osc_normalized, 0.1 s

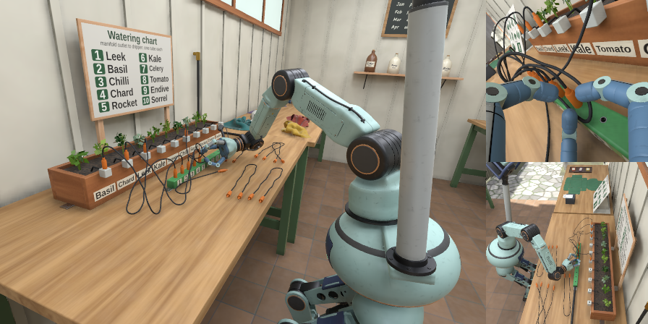R 569 -129 64, 57 81 -13, 34 -38 -86, 24, tips 0 -19 133, 16 9 133, -18 14 133. Base. Camera 60 762 418, 33 -88 -35, -93 -37 6

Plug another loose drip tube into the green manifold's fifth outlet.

[-0.065, -0.076, 0.052, -0.013, 0.042, -0.014, 0.68, 0.000, 0.000, 0.000, 0.000, 0.000, 0.000, 0.007, -0.031, 0.001, 0.000, 0.000, 0.000]
